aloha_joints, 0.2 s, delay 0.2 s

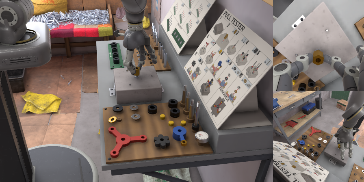R joints 15 26 8 123 -15 34 -51, 506 -52 108, 2 0 -100, 77 64 2, 20, tips 0 -24 175, 30 99 175, 0 20 178, -30 99 175. Torso joints 777. Camera 220 -1124 716, 22 81 -55, 97 -26 0
[0.254, 0.459, 0.135, 2.153, -0.256, 0.591, -0.887, 0.13, 0.000, -0.024, 0.175, 0.030, 0.099, 0.175, 0.000, 0.020, 0.178, -0.030, 0.099, 0.175, 0.777]

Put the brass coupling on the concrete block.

[0.255, 0.469, 0.134, 2.156, -0.254, 0.573, -0.881, 0.04, 0.000, -0.011, 0.170, 0.030, 0.099, 0.175, 0.000, -0.002, 0.169, -0.030, 0.099, 0.175, 0.777]
